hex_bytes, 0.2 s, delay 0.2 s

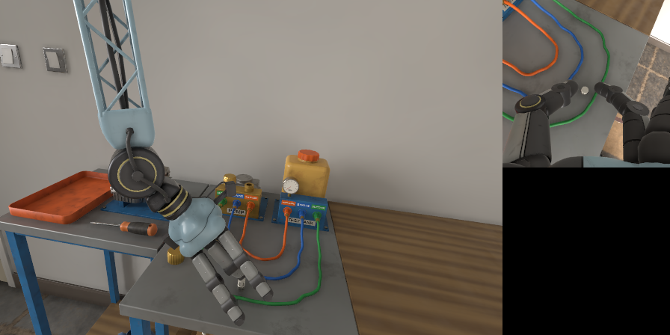R 3 378 447, 64 75 16, 28 -4 -96, 26, tips 0 -25 176, 30 125 157, 0 24 178, -30 125 157. Camera 457, 3 35 94, 100 -8 0

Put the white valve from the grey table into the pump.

800801800800800800D3E800800800800800800800800800800800800
